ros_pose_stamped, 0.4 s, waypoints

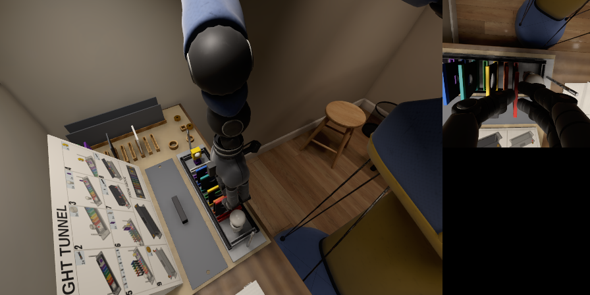R 495 -145 158, -2 9 -100, -37 92 9, 0, tips 0 -12 176, 15 10 178, -15 11 177. Base. Camera 549 94 663, -9 -62 -78, -99 13 1
pose: {position: {x: 0.4947, y: -0.1450, z: 0.1578}, orientation: {x: 0.191, y: -0.981, z: -0.045, w: 0.003}}
gripper: {position: 0.0002}
thumb: {thumb_x: 0.0000, thumb_y: -0.0121, thumb_z: 0.1758}
index: {index_x: 0.0152, index_y: 0.0103, index_z: 0.1779}
middle: {middle_x: -0.0152, middle_y: 0.0109, middle_z: 0.1774}
base: {forward: 0.0000, left: 0.0000, turn_left: 0.000}

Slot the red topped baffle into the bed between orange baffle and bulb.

pose: {position: {x: 0.4906, y: -0.1417, z: 0.1532}, orientation: {x: 0.186, y: -0.981, z: -0.046, w: 0.003}}
gripper: {position: 0.0000}
thumb: {thumb_x: 0.0000, thumb_y: 0.0055, thumb_z: 0.1672}
index: {index_x: 0.0152, index_y: -0.0041, index_z: 0.1719}
middle: {middle_x: -0.0152, middle_y: -0.0017, middle_z: 0.1718}
